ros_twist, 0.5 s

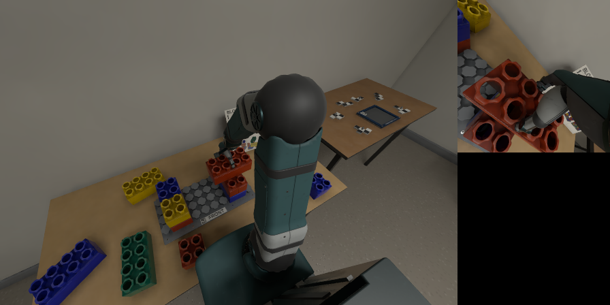R 468 -64 230, -21 -12 -97, 98 4 -22, 82, tips 16 0 125, 21 97 126, 4 98 125. Base. Camera 11 141 856, 60 -27 -75, -41 -91 0

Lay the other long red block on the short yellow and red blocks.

twist: {linear: {x: 0.000, y: -0.004, z: -0.036}, angular: {x: -0.01, y: -0.02, z: 0.02}}
gripper: {position: 0.068}
thumb: {thumb_x: 0.000, thumb_y: 0.000, thumb_z: 0.000}
index: {index_x: 0.000, index_y: 0.000, index_z: 0.000}
middle: {middle_x: 0.000, middle_y: 0.000, middle_z: 0.000}
cmd_vel: {linear: {x: 0.000, y: 0.000}, angular: {z: 0.000}}
